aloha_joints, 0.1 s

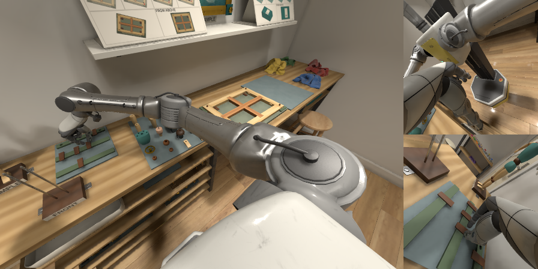R joints 76 15 -55 62 82 -62 -40, 757 116 42, 20 0 -98, 1 100 0, 1, tips 16 38 134, 17 63 136, 7 47 80, -11 44 72. L joints 15 92 19 131 153 -105 -72, 306 362 218, 0 0 -100, 71 71 0, 104, tips 9 10 133, 25 -112 135, 6 -113 135, -11 -113 131. Torso joints 581. Base. Head -38 46. Camera 118 -47 500, 54 -43 -72, -62 -78 0
[0.262, 1.604, 0.328, 2.288, 2.668, -1.826, -1.254, 1.00, 0.009, 0.010, 0.133, 0.025, -0.112, 0.135, 0.006, -0.113, 0.135, -0.011, -0.113, 0.131, 1.334, 0.260, -0.958, 1.076, 1.435, -1.085, -0.696, 0.01, 0.016, 0.038, 0.134, 0.017, 0.063, 0.136, 0.007, 0.047, 0.080, -0.011, 0.044, 0.072, 0.581, 0.000, 0.000, 0.000, -0.669, 0.800]

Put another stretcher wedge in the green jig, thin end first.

[0.262, 1.603, 0.328, 2.289, 2.667, -1.825, -1.254, 1.00, 0.009, 0.010, 0.133, 0.025, -0.112, 0.135, 0.006, -0.113, 0.135, -0.011, -0.113, 0.131, 1.335, 0.259, -0.958, 1.072, 1.437, -1.085, -0.698, 0.02, 0.016, 0.037, 0.135, 0.017, 0.065, 0.136, 0.007, 0.047, 0.080, -0.011, 0.044, 0.072, 0.581, 0.000, 0.000, 0.000, -0.668, 0.800]
